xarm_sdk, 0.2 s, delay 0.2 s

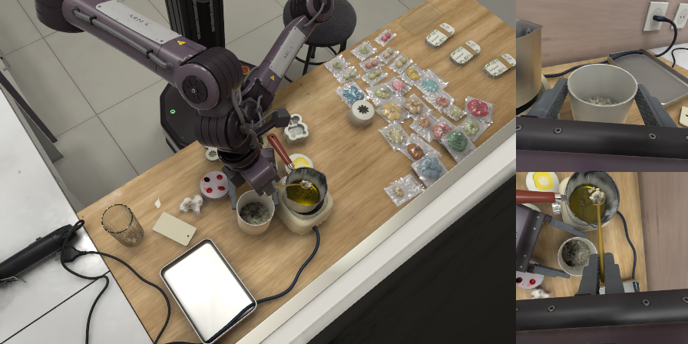R 641 -298 226, 30 26 -92, 95 -7 29, 6. L 612 -299 80, 84 -51 -18, -51 -86 0, 83. Camera 854 -518 937, -32 29 -90, 60 80 4
right.set_servo_cartesian([640.9, -298.0, 226.1, 162.5, -15.4, 90.8])
right.set_gripper_position(46)
left.set_servo_cartesian([611.5, -299.4, 80.1, -179.1, -79.9, -31.8])
left.set_gripper_position(645)

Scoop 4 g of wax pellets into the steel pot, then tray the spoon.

right.set_servo_cartesian([627.6, -266.0, 243.1, 151.5, 9.1, 93.3])
right.set_gripper_position(3)
left.set_servo_cartesian([612.4, -299.2, 79.8, -179.3, -79.9, -31.6])
left.set_gripper_position(624)
